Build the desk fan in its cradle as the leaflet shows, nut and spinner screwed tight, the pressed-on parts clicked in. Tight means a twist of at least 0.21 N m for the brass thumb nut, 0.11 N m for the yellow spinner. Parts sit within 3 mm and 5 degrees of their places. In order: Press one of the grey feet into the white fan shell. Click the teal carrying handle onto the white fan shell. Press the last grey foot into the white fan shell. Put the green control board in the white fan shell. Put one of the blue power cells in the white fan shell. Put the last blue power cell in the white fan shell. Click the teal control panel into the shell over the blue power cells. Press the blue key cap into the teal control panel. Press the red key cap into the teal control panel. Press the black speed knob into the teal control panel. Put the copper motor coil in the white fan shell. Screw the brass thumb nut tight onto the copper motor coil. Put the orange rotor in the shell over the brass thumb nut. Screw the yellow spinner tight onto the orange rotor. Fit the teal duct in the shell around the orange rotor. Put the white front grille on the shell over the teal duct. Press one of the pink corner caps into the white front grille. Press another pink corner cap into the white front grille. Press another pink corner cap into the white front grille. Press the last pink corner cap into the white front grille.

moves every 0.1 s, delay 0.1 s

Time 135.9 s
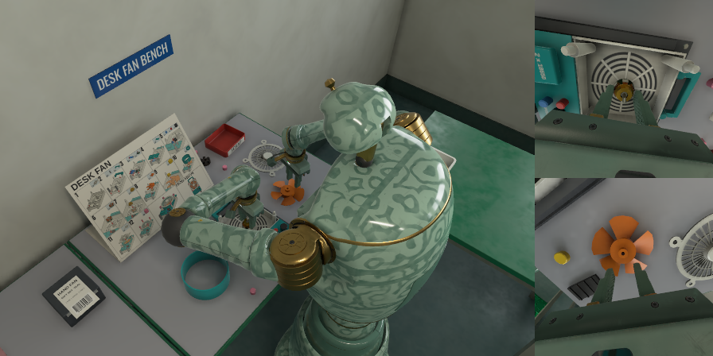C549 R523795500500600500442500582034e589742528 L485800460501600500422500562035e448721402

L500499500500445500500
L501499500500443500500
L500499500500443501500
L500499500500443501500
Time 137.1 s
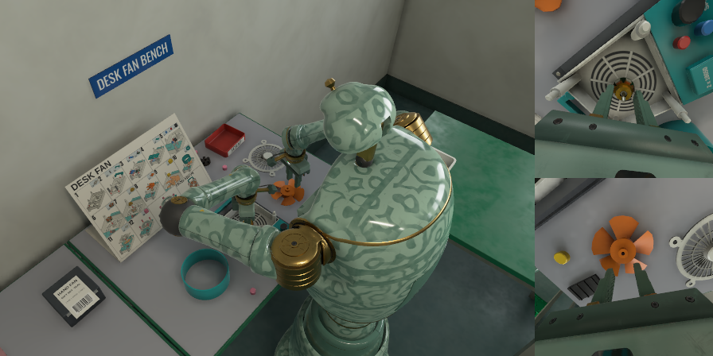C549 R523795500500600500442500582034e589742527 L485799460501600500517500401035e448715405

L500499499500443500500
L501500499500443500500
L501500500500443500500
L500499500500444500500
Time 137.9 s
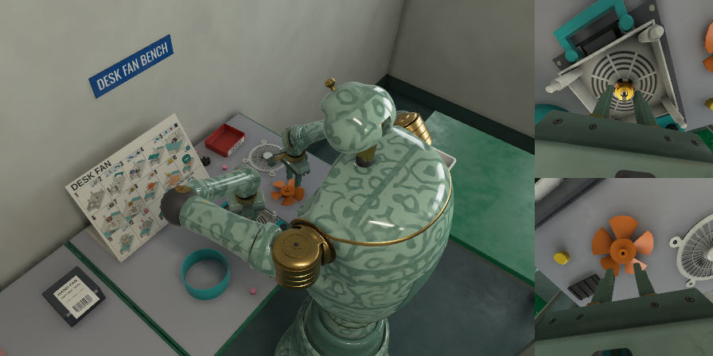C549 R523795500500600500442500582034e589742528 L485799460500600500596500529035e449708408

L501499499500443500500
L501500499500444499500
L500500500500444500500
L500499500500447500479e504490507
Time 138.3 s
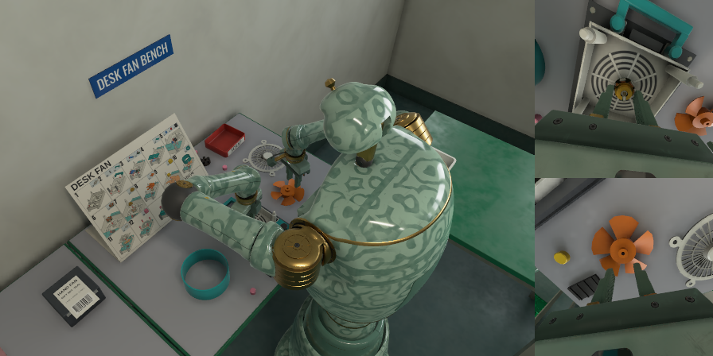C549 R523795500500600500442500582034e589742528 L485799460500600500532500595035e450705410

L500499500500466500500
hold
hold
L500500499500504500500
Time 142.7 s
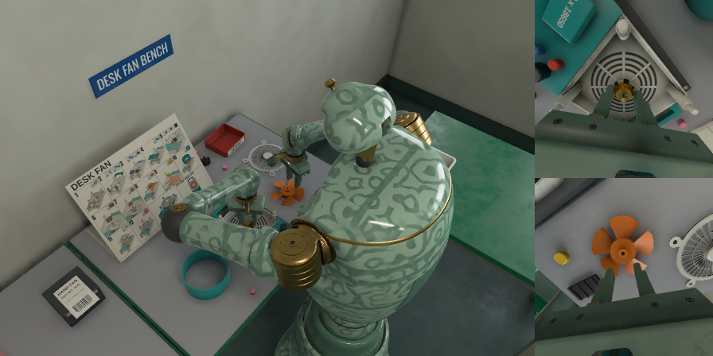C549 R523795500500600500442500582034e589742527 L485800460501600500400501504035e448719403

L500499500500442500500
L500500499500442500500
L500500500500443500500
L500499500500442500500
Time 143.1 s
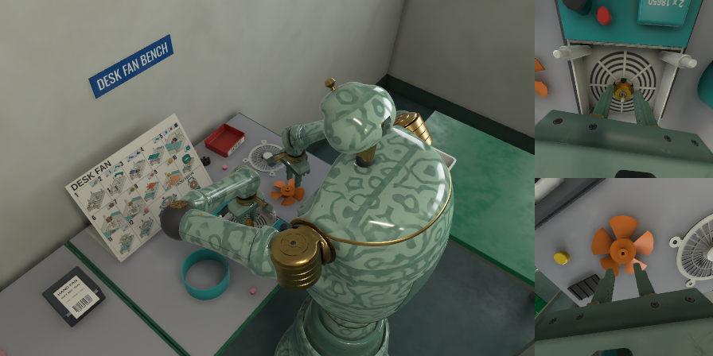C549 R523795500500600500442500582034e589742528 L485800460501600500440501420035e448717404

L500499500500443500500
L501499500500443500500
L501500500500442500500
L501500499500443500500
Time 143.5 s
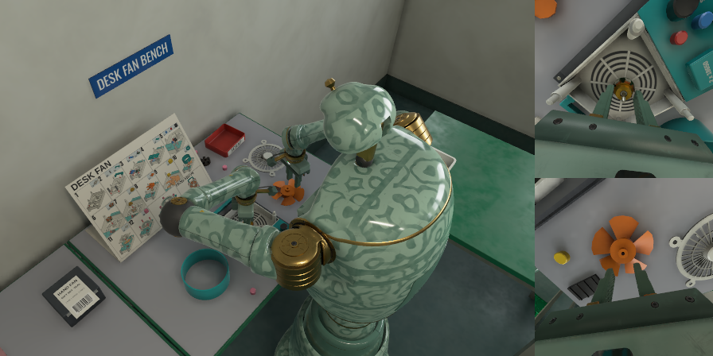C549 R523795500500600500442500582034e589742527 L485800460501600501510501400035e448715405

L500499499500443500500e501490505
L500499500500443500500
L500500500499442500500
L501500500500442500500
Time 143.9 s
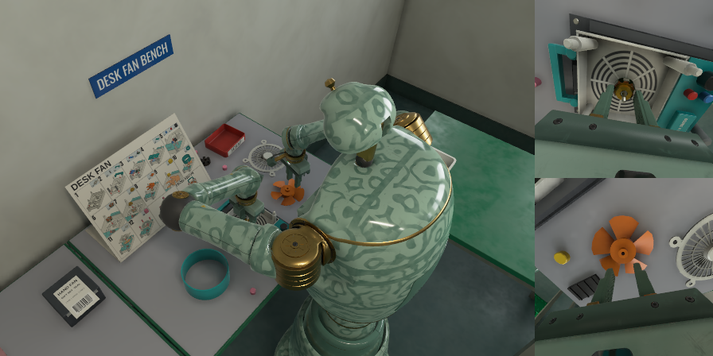C549 R523795500500600500442500582034e589742528 L485800460500600501581500442035e448712406

L500499499500442500500
L500499500500443500500
L500499500500443500500
L501499500500443500500
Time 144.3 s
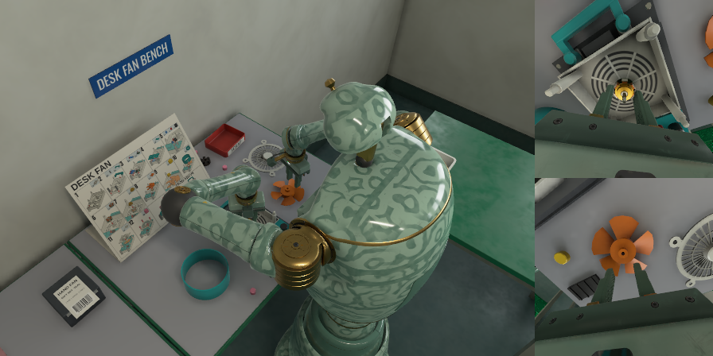C549 R523795500500600500442500582034e589742528 L485800460500600500597500524035e449709408

L501499500500456500479
L500500499500478500500
L500500499
hold
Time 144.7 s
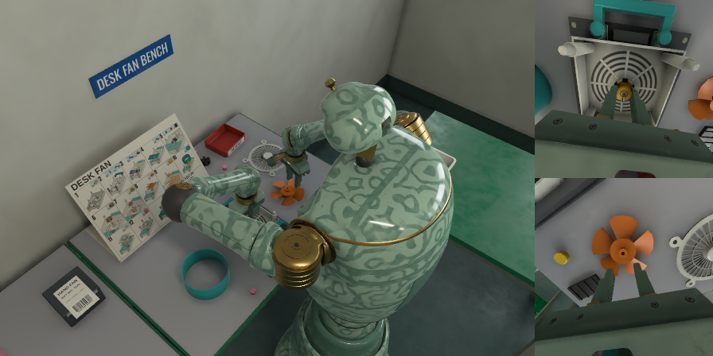C549 R523795500500600500442500582034e589742528 L485800460500600500572500569023e449707409

L500500499500513500500
L500500499500535500500
L500500499500550499500
L500500499500554499500
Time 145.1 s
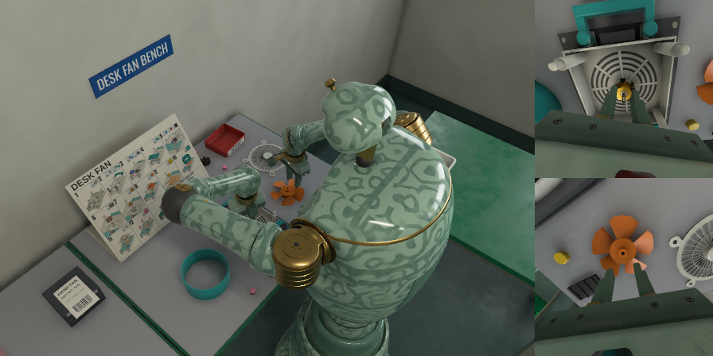C549 R523795500500600500442500582034e589742528 L485800460500600500591500541023e449708409

L500500499500555500500
L500500499500555500500
L500500499500555500500e499504498
L500500499500555500500
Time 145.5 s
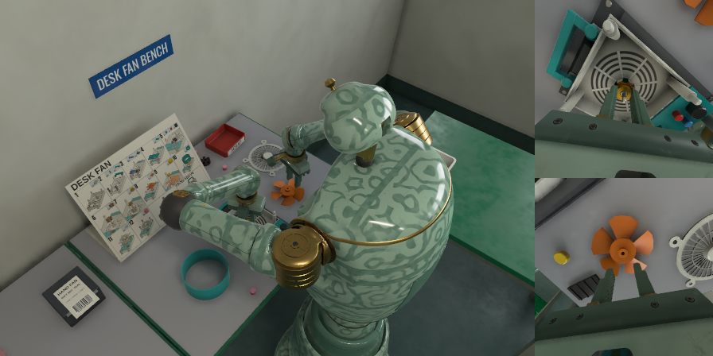C549 R523795500500600500442500582034e589742528 L485800460500600500592500462023e448711407

L500500499500556500500
L500500499500556500500
L500500499500555500500
L500500499500555500500
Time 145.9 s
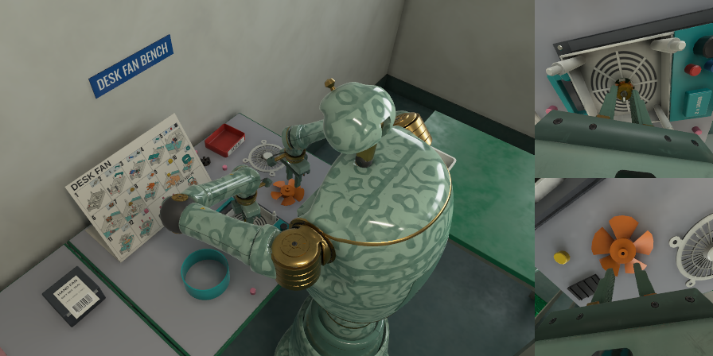C549 R523795500500600500442500582034e589742528 L485800460500600500525500403023e448714405

L500500499500555500500
L500500499500555500500
L500500499500555500500
L500500499500555500500
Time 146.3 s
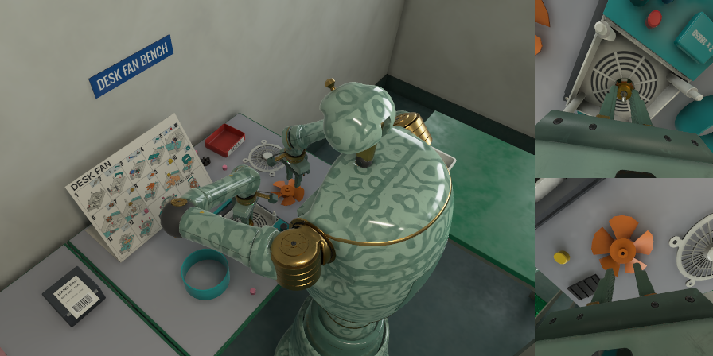C549 R523795500500600500442500582034e589742528 L485800461500600500446500416023e448717404

L500500499500556500500
L500500499500557500500e500503498
L500500499500557500500
L500500499500556500500
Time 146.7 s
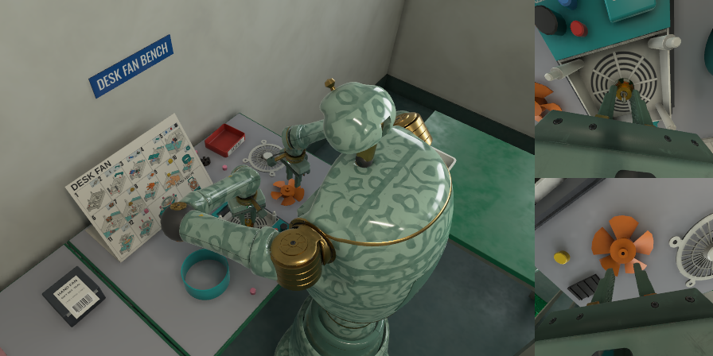C549 R523795500500600500442500582034e589742528 L485800460501600500404501472025e448718403

L500500499500544500500
L499500499500523500500
hold
hold
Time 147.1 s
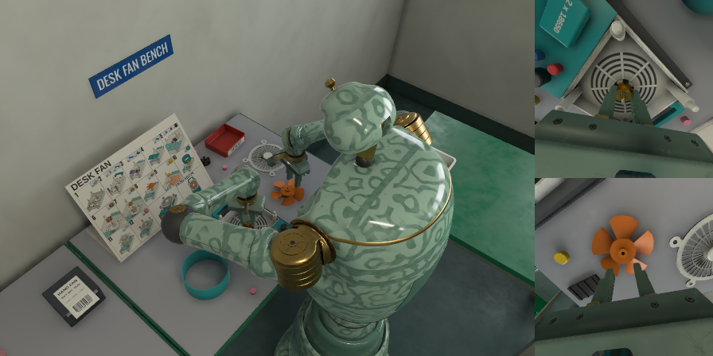C549 R523795500500600500442500582034e589742528 L485800460501600500402501521025e448720402

L500500500500500500510
hold
hold
hold
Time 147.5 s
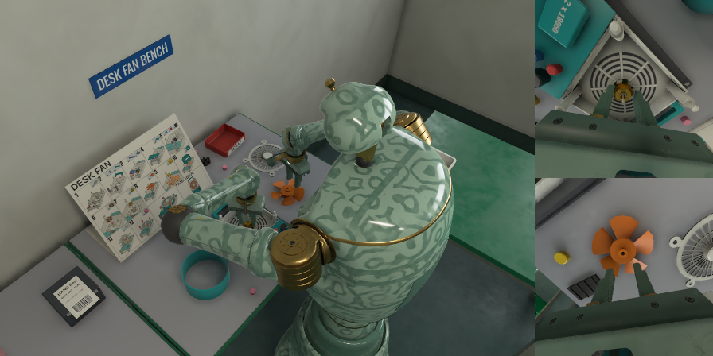C549 R522795500500600500442500582034e589742528 L485800460501600500402501522035e448720402

R500499499 L500497500
R496497496 L500486499500499500500
R492496494 L499474497500496500500
R490499493 L497473491500485500500
R491503493 L494479485500472500487
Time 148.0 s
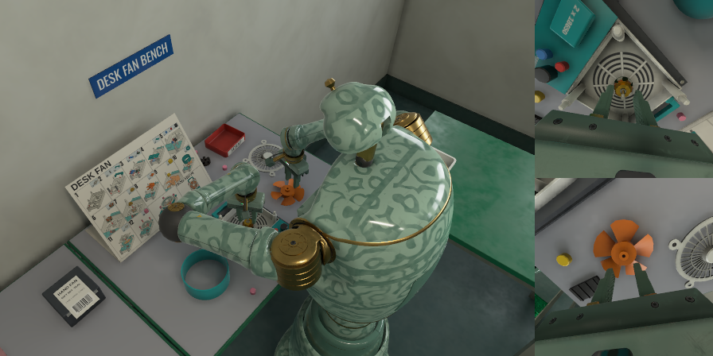C549 R520794499500600500442500582034e586742527 L485793459501600500401501516035e445714401

R495502495 L492487481500465500500
R498500498500501501500 L492493478500461500500
L492496477500460500500
R501500500500500500500 L492496478500460500500
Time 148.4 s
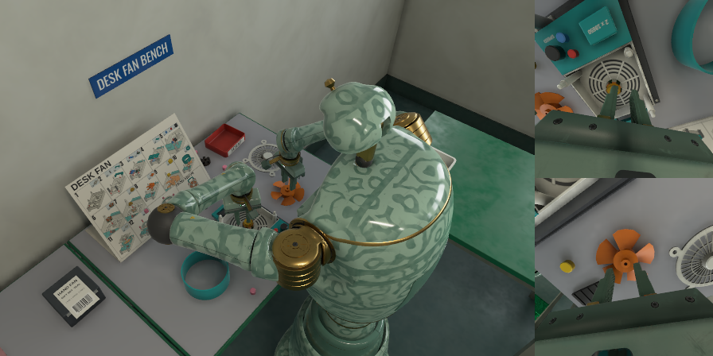C549 R518795497500600500443500582034e584743526 L482788452501600501404501471022e442709395

L491496478499460500500
L491496478499460500500
L492496478500460500500
L492495478500460500500e495488479
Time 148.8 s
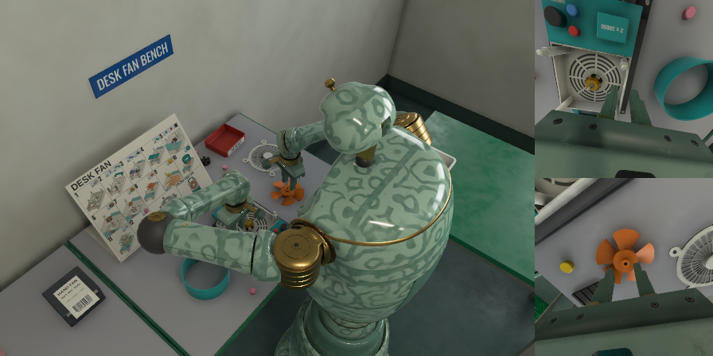C549 R518795497500600500443500582034e585743526 L478787443500600501437501422022e439705386

L491496477499460500500
L491496478499460500500
L492497478500460500500
L492498478500460500500
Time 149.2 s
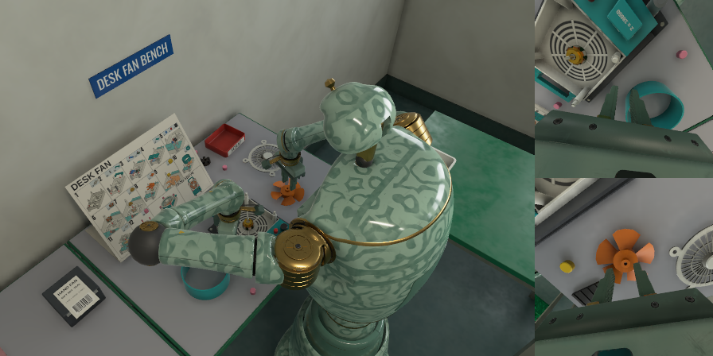C549 R518795497500600500443500582034e585743526 L474785433500600501493501400022e438701376

L491499478500460500500
L491500477499460500500
L492500477499460500500
L492500478500460500500
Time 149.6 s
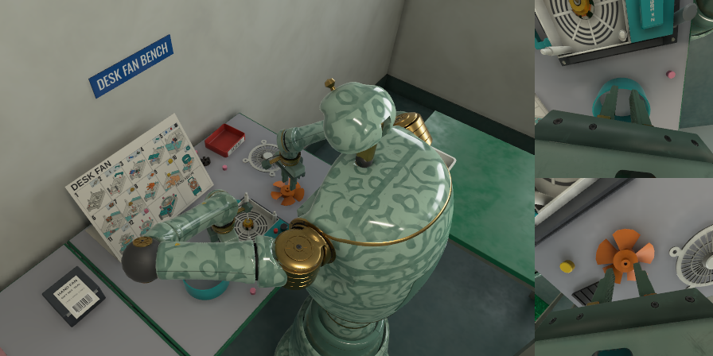C549 R518795497500600500443500582034e585743526 L470784423500600501550500413022e437700365

L491499478500460500500
L491499478500460500500
L492500478500460500500
L492502478500461500500
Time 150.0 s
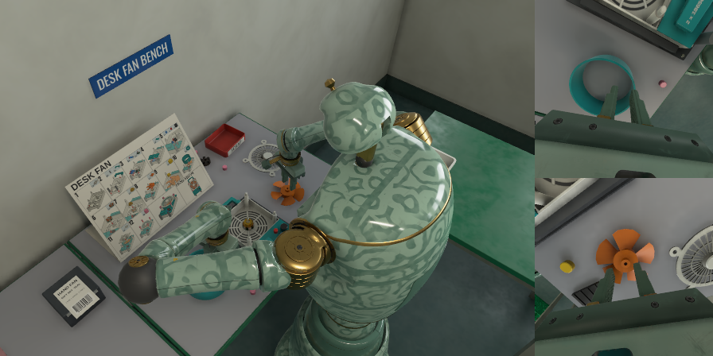C549 R518795497500600500443500582034e585743526 L466784414500600501590500457022e439699353

L493510481499467500500e506511478
L494516485499475500500
L497512492500486500500
L499504497
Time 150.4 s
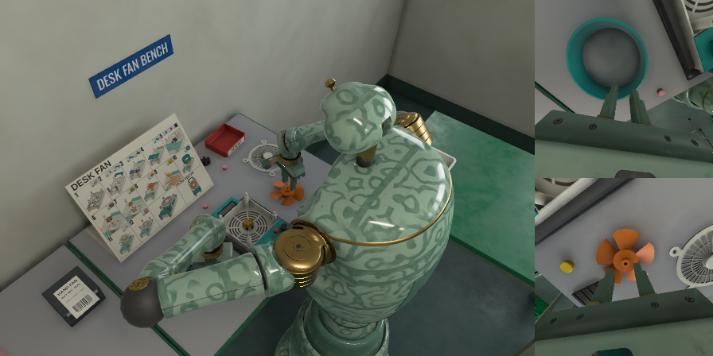C549 R518795497500600500443500582034e585743526 L463788406500600500600500505022e441703344

hold
hold
R499506501499500500500
R498513502
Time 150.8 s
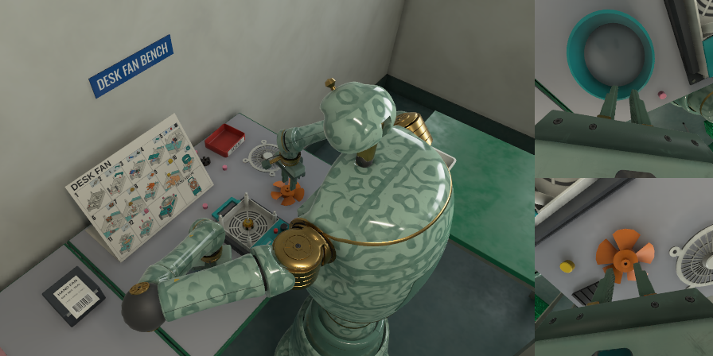C549 R518795497500600500443500582034e585743526 L463789405500600500600500509022e441704343

R498516501499500501500
R499514501
R500510500
R500505499
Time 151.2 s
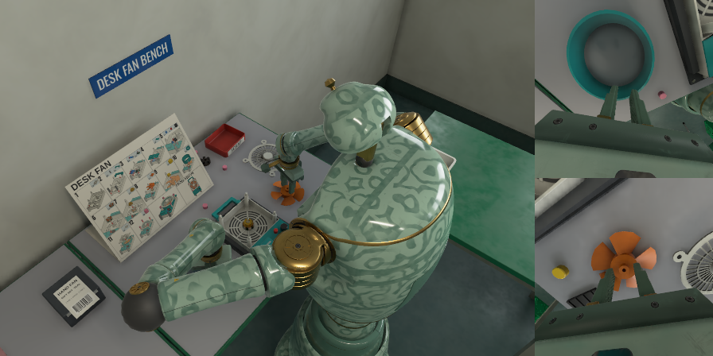C549 R518801498500600499443501582034e586746524 L463789405500600500600500509022e441704343

R500502499
R500500500
hold
R500499500500500500475
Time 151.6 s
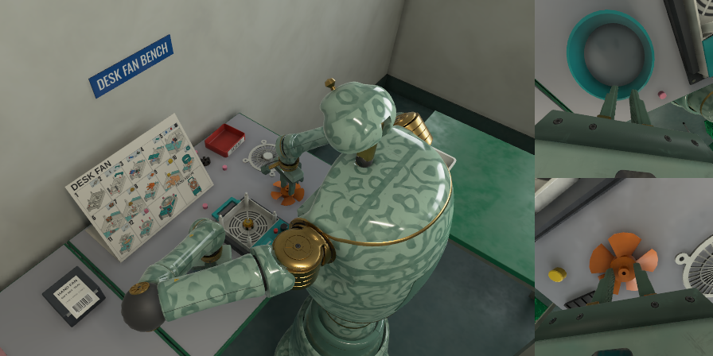C549 R517803498499600499443501582034e586747524 L463789405500600500600500509022e441704343

hold
hold
R501500500
R501498500
R499489498
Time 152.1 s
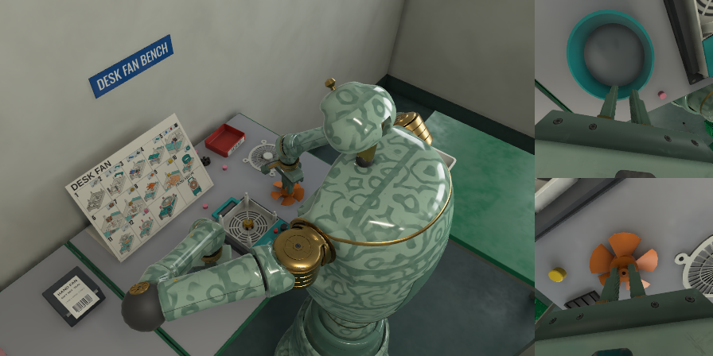C549 R517803498499600499443501582016e586747524 L463789405500600500600500509022e441704343

R496479495500499500500
R489472487500497500500
R481468479500496500500
R476468474500495499500
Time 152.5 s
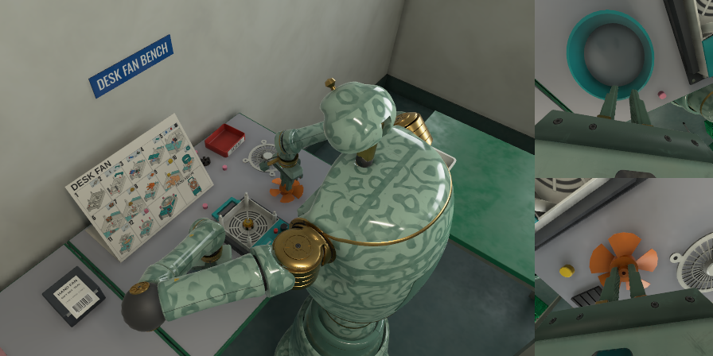C549 R514794494499600499440501580016e578742526 L463789405500600500600500509022e441704343

R474470472500494500500
R473471471500494500500e457486492
R473473469501494500500e457486489
R471480467501494500500e457488483
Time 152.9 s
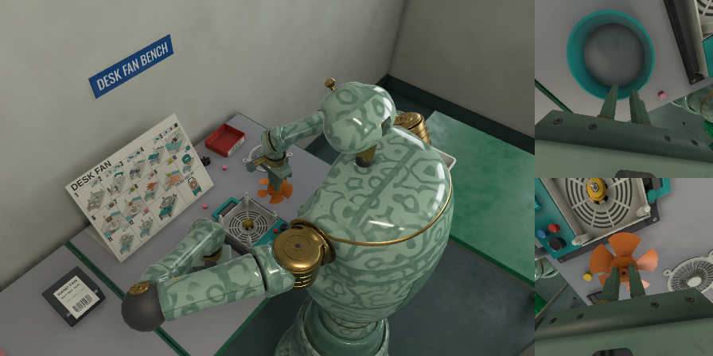C549 R504782483500600499435501576016e564737524 L463789405500600500600500509022e441704343

R469488465500493500500e459492477
R469498465500493500500e463500472
R471508467500494501500
R477519474500495501500
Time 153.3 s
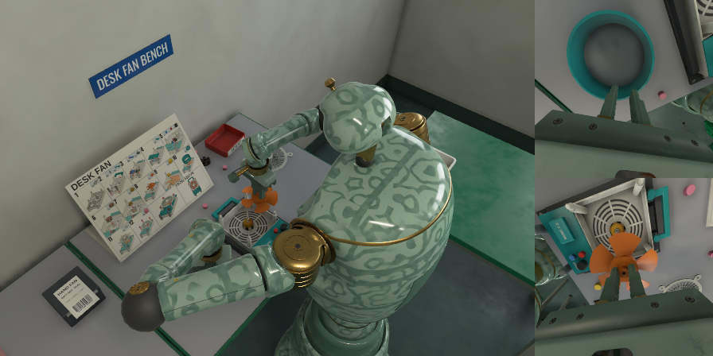C549 R490777466501600500427501568016e543735511 L463789405500600500600500509022e441704343

R484526482500496501500
R493525491
R498519497
R500511499
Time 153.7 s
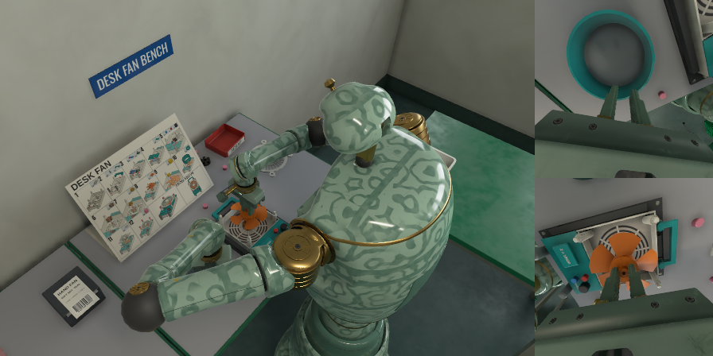C549 R484786460501600500424500564016e540740504 L463789405500600500600500509022e441704343

R501504500
hold
hold
hold
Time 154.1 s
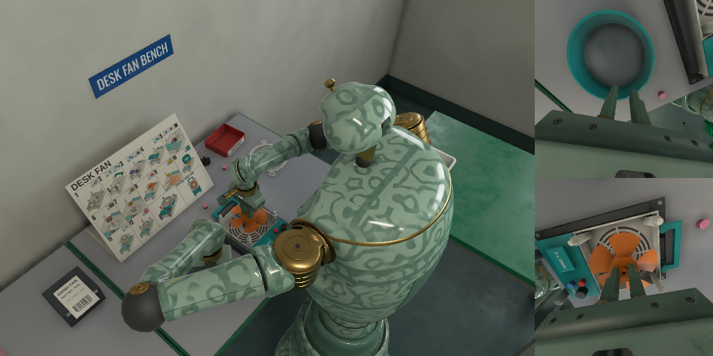C549 R484789460500600500424500565016e541742504 L463789405500600500600500509022e441704343

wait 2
R500502499499500500500
R499504498498500500500
R499506499
R500507500
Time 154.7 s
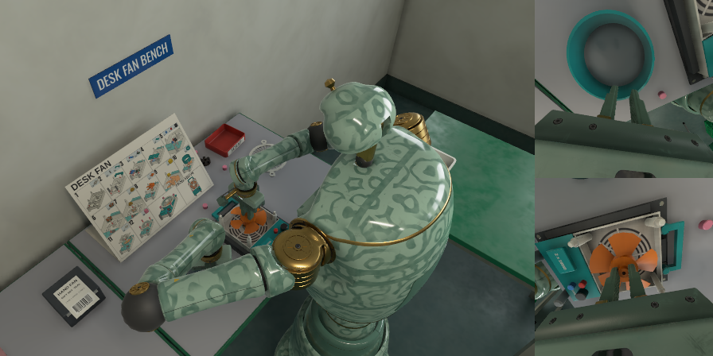C549 R484790459500600498424501565016e542743503 L463789405500600500600500509022e441704343

R501509500e504509496
R501510499
R500511499
R500510499
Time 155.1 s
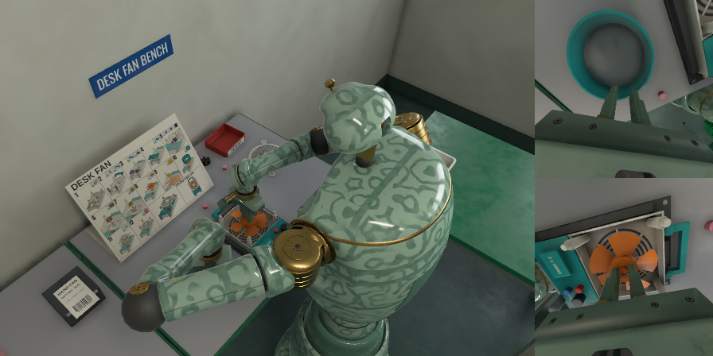C549 R484794459500600498424501565016e543746502 L463789405500600500600500509022e441704343

R501506500
hold
hold
R500501500500500500510
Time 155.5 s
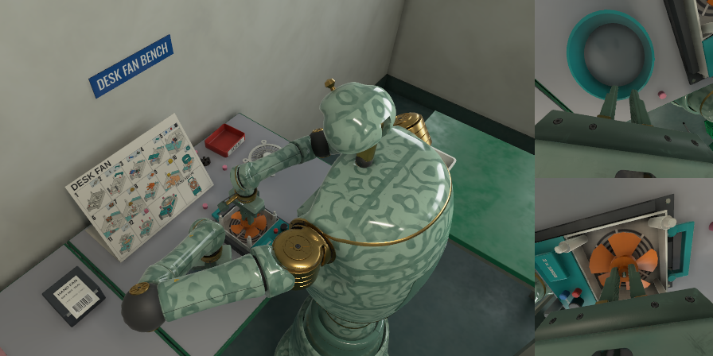C549 R484796459500600498424501565016e544747501 L463789405500600500600500509022e441704343

R500501500500500500507
R501498500
R501485500500499500500
R503473501500496500518
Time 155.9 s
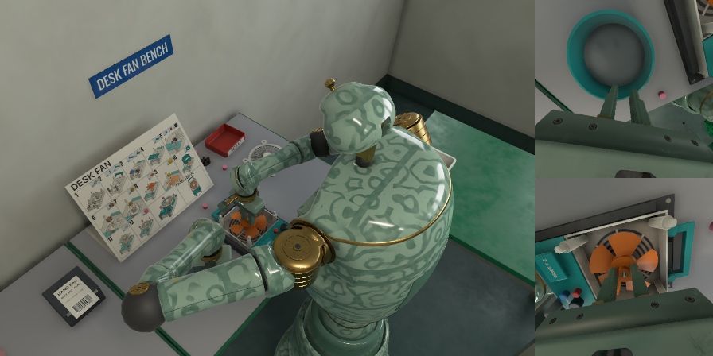C549 R484794459500600498423501564023e543746502 L463789405500600500600500509022e441704343

R513467502500486500500
R525469504500475500500
R533477506500467500500e515493521
R537486507500462499500e520500518
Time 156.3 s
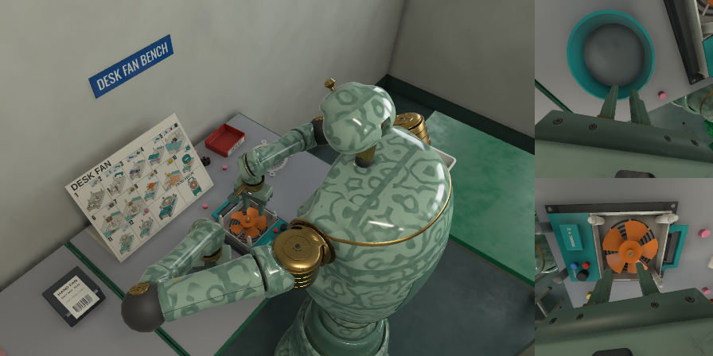C549 R491783461499600498409500542041e544741508 L463789405500600500600500509022e441704342

R539493507500460499500e523504516
R539498506500459499500e525507514
R540503506501459499500e528511511
R540507507501460499500e532515508
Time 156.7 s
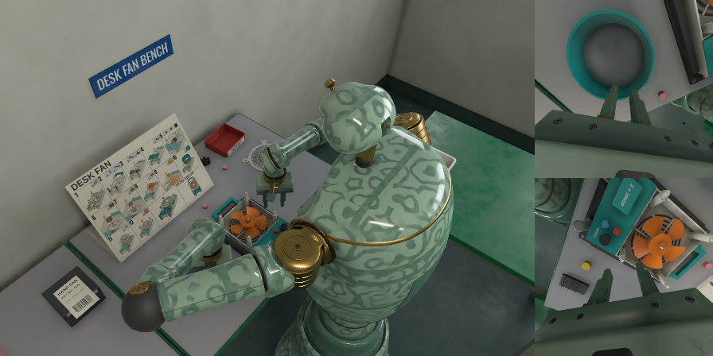C549 R509780464500600499403499477041e557744516 L463789405500600500600500509022e441704342

R540516507500460499500
R539526506500460499500e543522502
R538531506501460499500
R535531505501463500500
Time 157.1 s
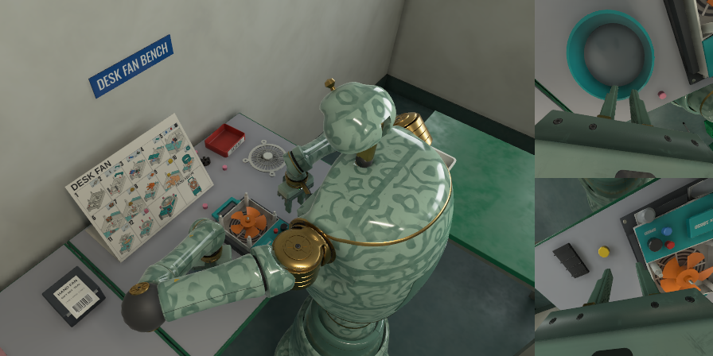C549 R526790467500600500432500426041e576753517 L463789405500600500600500509022e441704342

R527525504500472500500
R518519503500482499500
R509510501500491499500
hold
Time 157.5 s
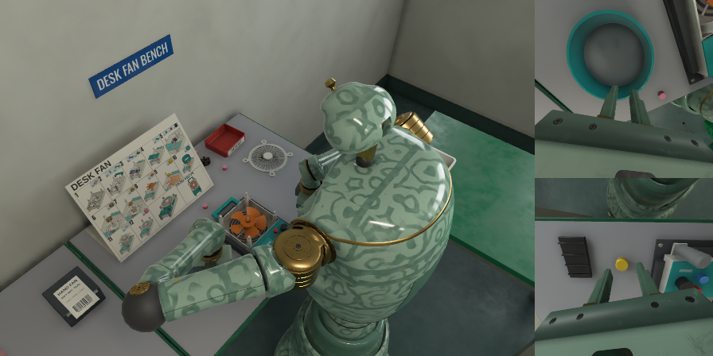C549 R534799469500600500457500410041e589759514 L463789405500600500600500509022e441704342

R500500500
hold
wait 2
R499507501499500501500
R498514503
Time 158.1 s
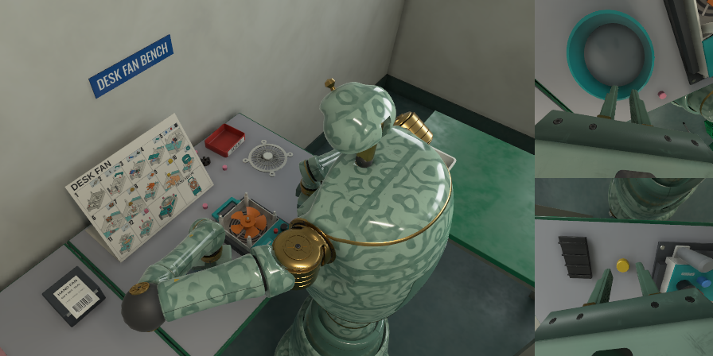C549 R534799469500600500457500410041e589759514 L463789405500600500600500509022e441704343

R499517503499500501500e513510489
R499516502
R500511500
R500505500500500500473
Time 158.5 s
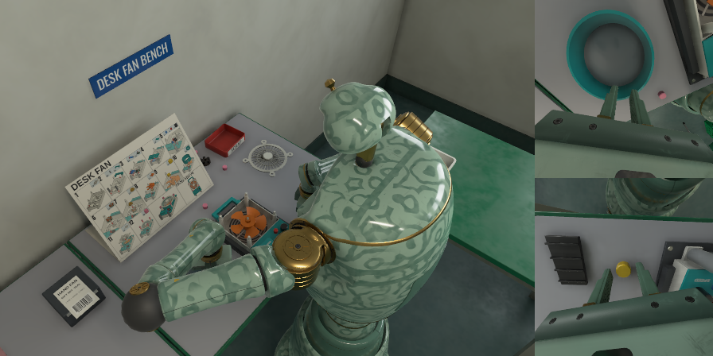C549 R533806470499600498457498410041e594762510 L463789405500600500600500509022e441704343

R500502500
hold
hold
R500498499
R498488499500498500500
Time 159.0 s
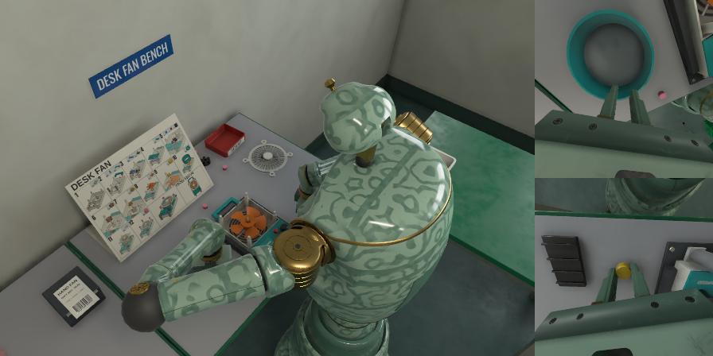C549 R533807470499600498457498410024e594763510 L463789405500600500600500509022e441704342

R494477499500495500500
R482469497500488500500
R470465494500480500500
R463464493501475500500 L500500500
